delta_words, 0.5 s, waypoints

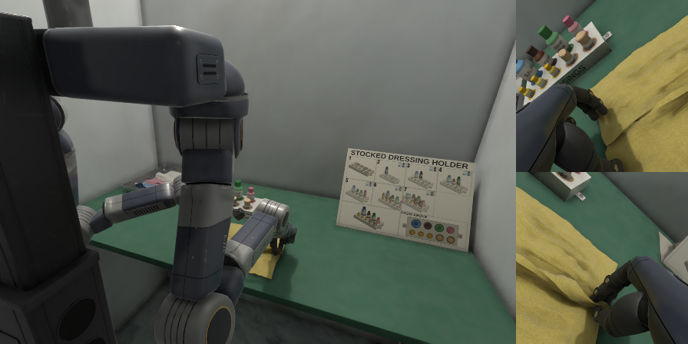R 73 526 687, 2 100 6, 33 -6 94, 0, tips 15 42 123, 24 53 126, 6 58 123, -10 43 56, -22 41 51. L -131 515 755, 0 100 1, -33 1 -94, 62, tips 15 -8 125, 24 -85 126, 6 -86 125, -10 -40 66, -21 -39 59. Base. Camera 541, 1 36 93, 100 -3 0

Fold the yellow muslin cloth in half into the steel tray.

R left 1 down 2 tipnear 1 open 1t501507498i498492497m500499500r501500500l501500501 L down 6 tipaway 0t500500500i500500500m500500500l499500500 B500501500
